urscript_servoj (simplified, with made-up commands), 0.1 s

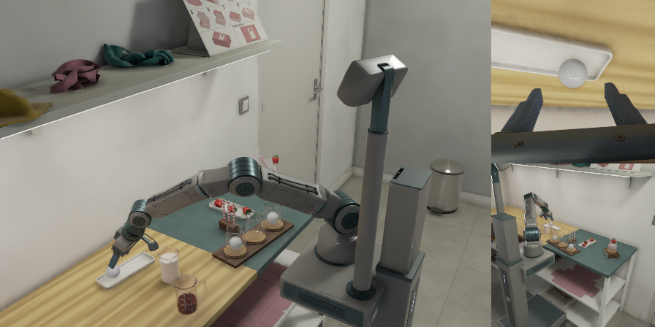R joints -53 56 -26 68 14 33 20, 667 441 96, 49 12 -87, -23 97 0, 74. Torso joints 529. Base. Camera -399 1248 1015, 51 -76 -42, -84 -55 -2
servoj([-0.9317, 0.9764, -0.4588, 1.1784, 0.2411, 0.5711, 0.3457])
rq_move(83)
set_torso([0.529])
set_base([0.000, 0.000, 0.0000])

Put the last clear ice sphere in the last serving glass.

servoj([-0.9118, 1.0080, -0.4448, 1.1462, 0.2439, 0.5667, 0.3345])
rq_move(102)
